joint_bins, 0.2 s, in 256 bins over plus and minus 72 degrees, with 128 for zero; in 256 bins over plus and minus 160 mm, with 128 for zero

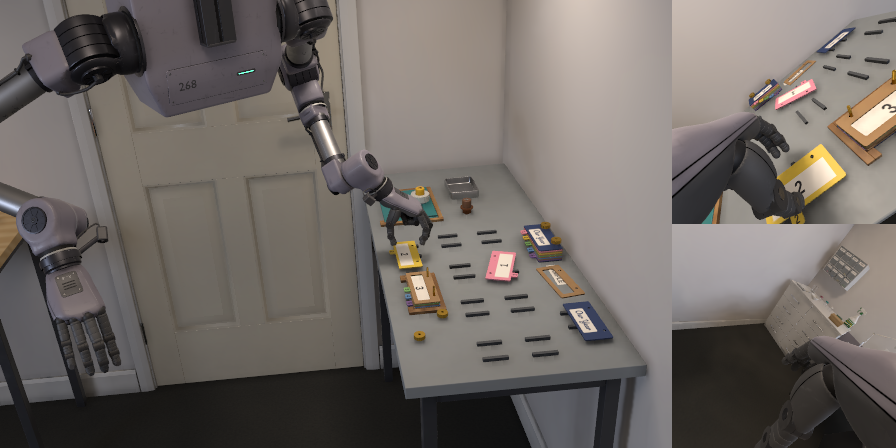R joints -49 58 135 5 -47 54, 304 -370 1028, 0 0 -100, 100 0 0, 96, tips 15 -12 123, 26 105 124, 5 106 125, -16 106 122, -40 102 103. L joints -59 19 104 -40 -42 106, 83 432 856, 0 0 -100, -52 -85 0, 56, tips 15 -11 124, 24 -82 125, 5 -82 125, -11 -40 66, -27 -38 59. Torso joints 707. Base. Camera 1374 -513 1709, -78 45 -45, 53 84 -8

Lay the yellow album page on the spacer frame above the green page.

128 127 128 128 128 127 255 128 128 128 128 128 128 128 128 128 128 128 128 128 128 128 131 126 121 126 130 132 149 128 128 128 128 128 128 128 128 128 128 128 128 128 128 128 128 128 128 128
